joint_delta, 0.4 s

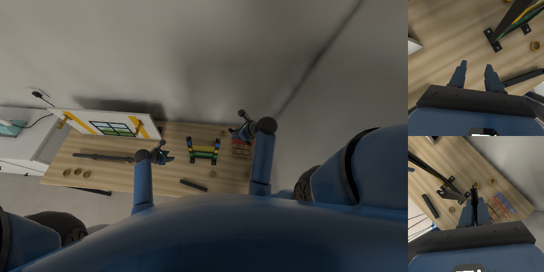R joints 17 -7 126 23 -99 130, 448 -238 309, 41 29 -87, 64 -77 5, 13. L joints 4 -7 94 27 -72 116, 450 146 132, 29 -41 -87, -82 -57 0, 42. Torso joints 842. Base. Camera 94 -11 989, 47 -8 -88, -16 -99 0

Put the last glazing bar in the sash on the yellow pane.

R364523523532440503487 B500500500
